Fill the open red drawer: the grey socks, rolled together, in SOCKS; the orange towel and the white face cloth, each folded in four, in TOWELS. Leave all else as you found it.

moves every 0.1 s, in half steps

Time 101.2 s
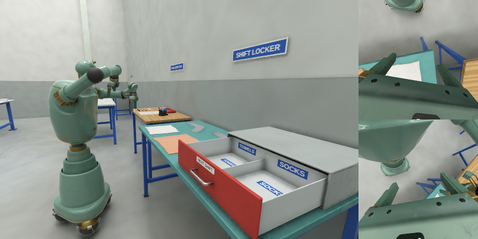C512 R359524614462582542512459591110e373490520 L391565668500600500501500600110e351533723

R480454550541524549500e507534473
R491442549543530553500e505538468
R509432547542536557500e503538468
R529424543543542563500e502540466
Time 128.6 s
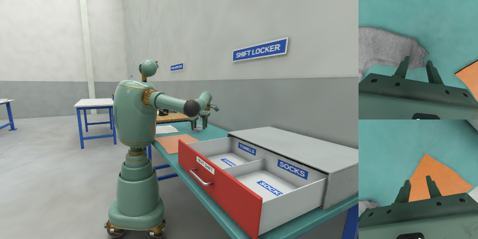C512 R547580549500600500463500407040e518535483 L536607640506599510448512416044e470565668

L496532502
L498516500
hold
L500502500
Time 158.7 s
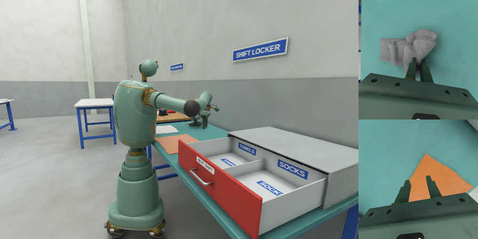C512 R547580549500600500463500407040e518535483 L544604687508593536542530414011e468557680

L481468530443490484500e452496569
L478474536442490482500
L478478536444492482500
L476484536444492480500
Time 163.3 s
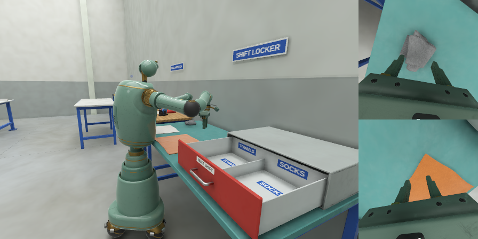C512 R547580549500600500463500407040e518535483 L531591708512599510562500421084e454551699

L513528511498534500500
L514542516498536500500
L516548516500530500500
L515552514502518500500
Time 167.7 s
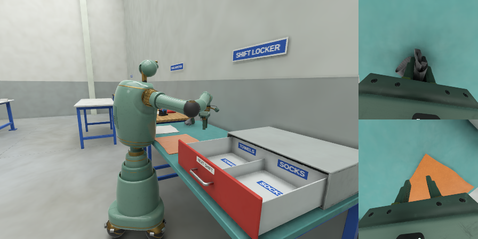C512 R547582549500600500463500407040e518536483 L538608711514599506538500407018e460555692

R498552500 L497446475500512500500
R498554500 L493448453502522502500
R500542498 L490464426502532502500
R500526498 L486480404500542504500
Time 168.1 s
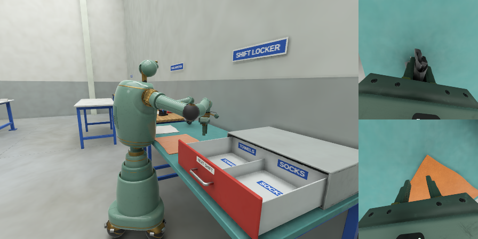C512 R547593549499600500463500407040e517540483 L537599699514599505520502402018e458555694

R498512500 L486490392500548504500
L486492388500550504500
L486494388500550504500
L486494390502552504500
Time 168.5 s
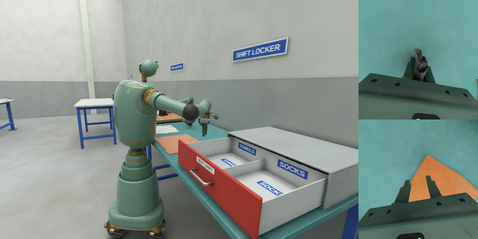C512 R547594549500600500463500407040e516541483 L534598676513599500484503401017e458559691

L484494388502552504500
L484494390500550504500
L486494388500550504500
R500498500 L486492390502550504500
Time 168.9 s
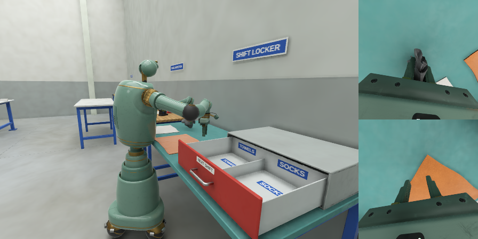C512 R547594549500600500463500407040e516541483 L531597652510600497449503414017e463560685

L484492390502552504500
L484492390500550504500e530504447
L486492392500550502500
L484494392502550502500
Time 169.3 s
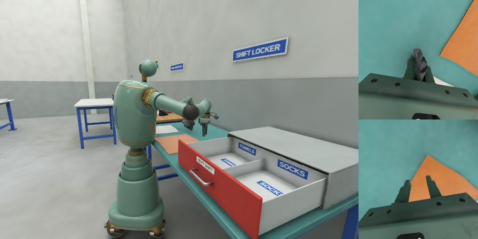C512 R547594549500600500463500407040e516540483 L529595629506600495421502438016e469560675

L485494394502548502500
L485492394502548504500
L486492406500544502500e523498432
L488494422500536502500e514502441
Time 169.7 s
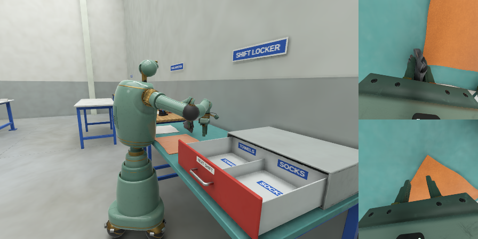C512 R547594549500600500463500407040e516540483 L526594607502600495405500468016e476559661

L491496451500524500500
hold
L498498498
hold
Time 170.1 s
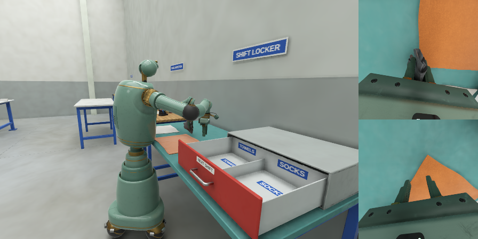C512 R547594549500600500463500407040e516541483 L525594603502600495403500475016e477559656

hold
hold
hold
R498498500
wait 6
R498494500 L498494500e504484504
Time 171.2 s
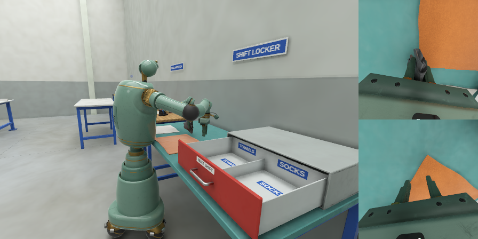C512 R547593549500600500463500407040e516540483 L525594603502600495403500474016e477559656

R498480500500498498500e496486500 L498482500e507454513
R498466500e494472499 L498466500e504428515
R498454500e494460501 L498454500e501418510
R498446500e494454501 L498446500e499416508
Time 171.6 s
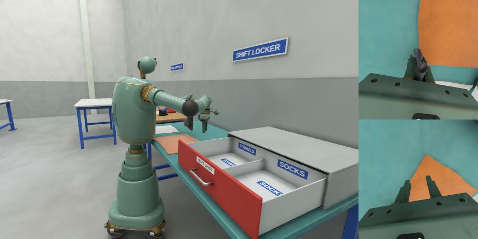C512 R547585549501600500464500407040e515535483 L525586603502600495403501474016e477546659

R498448500e494454501 L498446500e498422504
R498452500e494456501 L498450500500502500500e496432500
R498456500e494458501 L500456500e494440497
R500458500e496460502 L500460500e492446495
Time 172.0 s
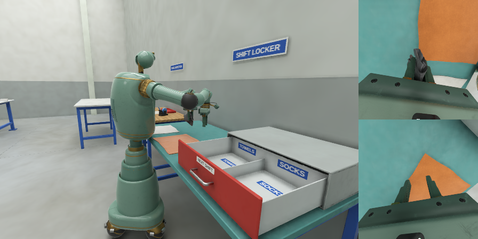C512 R546575549500600500464500407040e514525483 L525576603502600495403501475016e476530659

R500458500e496458502 L498458500e492446495
R500458500e496458502 L498456500e492446495
R498458500e496458502 L500456500e494444495
R498462500e496462502 L500462500e494450495
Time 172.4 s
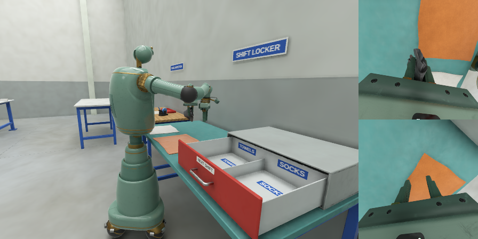C512 R547566549500600500464500407040e513516484 L525566603502600495403501475016e475518658

R500464500e496462504 L500466500e494454495
R500472500e496466504 L498472500e493458493
R500484500e496476504 L498482502e496470496
L498494500500500502500e498486498
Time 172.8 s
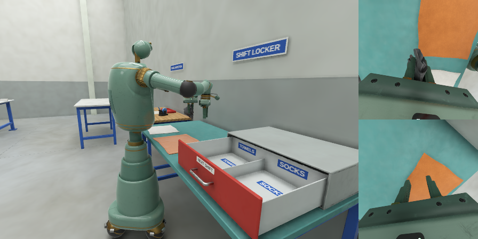C512 R547561549500600500464500407040e512509484 L525562603502600495403501475016e474510657

hold
L502498500
hold
hold
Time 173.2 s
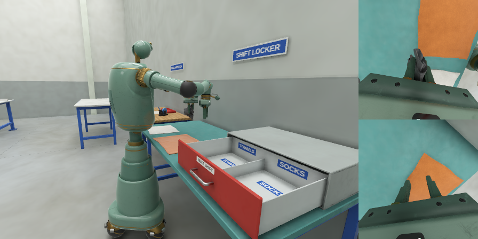C512 R547562549500600500464500407040e512509484 L525562603501600495403500475016e474510656

hold
hold
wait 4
B500499500
B499498500
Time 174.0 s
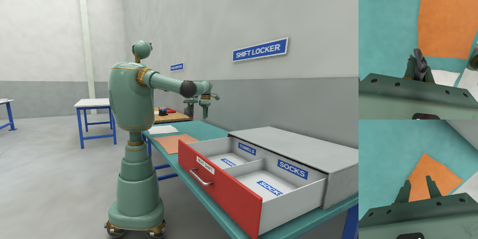C512 R547561548500600500464500407040e512509484 L526562603501600495403500475016e474509656

B499496500
R498498500 B499495500
B499494500
B499492500
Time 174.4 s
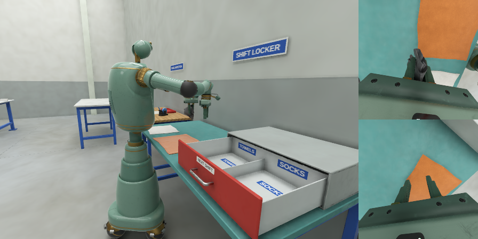C512 R547561546500600500464500407040e513509482 L526562600501600495403500475016e474509654

B499491500
B498491500
B498491500
B498490500
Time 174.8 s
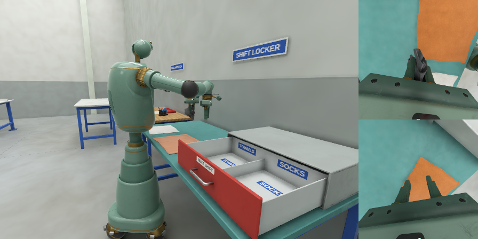C512 R548561542500600500464500407040e514509478 L527562596501600495403500475016e475509650

B498490500
B498490500
B498490500
B498490500
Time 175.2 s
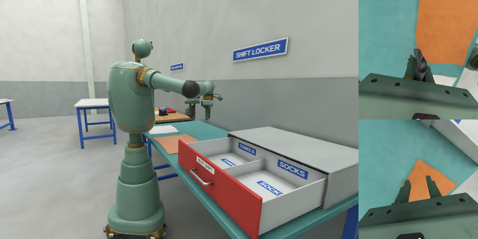C512 R549561538500600500464500407040e515509474 L528562592501600495403500475016e476509646

B498490500
B498491500
B499492500
B499493500
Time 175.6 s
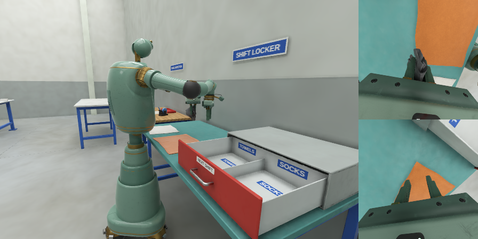C512 R550561534500600500464500407040e516509470 L529562588501600495403500475016e477509642

B499495500
B499496500
B499497500
hold
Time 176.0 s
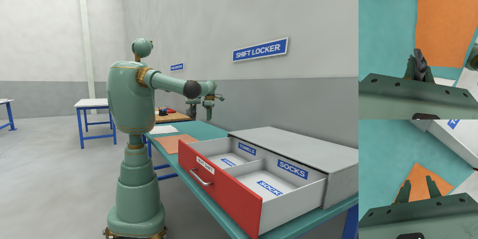C512 R551561532500600500464500407040e516509468 L529562587501600495403500475016e478509640

B500499500
B500498500
B500498500
B499497500
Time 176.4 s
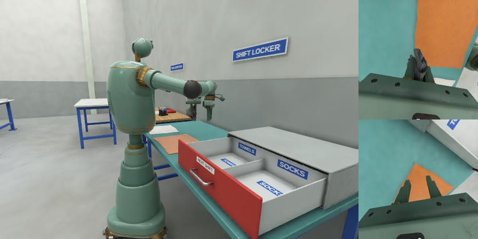C512 R551561532500600500464500407040e517509468 L530562586501600495403500475016e478509640

B499495500
B499493500
B499492500
B498492500
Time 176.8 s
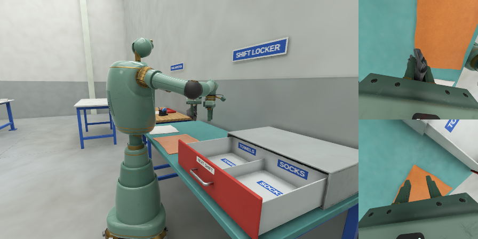C512 R552561529500600500464500407040e517509465 L531562583501600495403500475016e479509637

B498491500
B498490500
B498490500
B498490500
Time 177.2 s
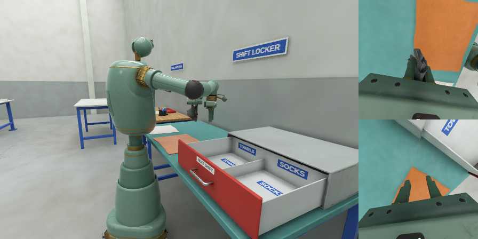C512 R553561525500600500464500407040e518509461 L531562579501600495403500475016e480509633

B498490500
B498490500
B498490500
B498491500
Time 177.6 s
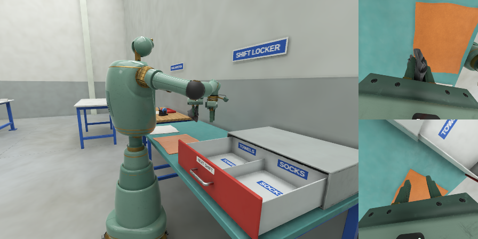C512 R554561520500600500464500407040e519509457 L532562575501600495403500475016e481509629

B499492500
B499492500
B499493500
B499495500
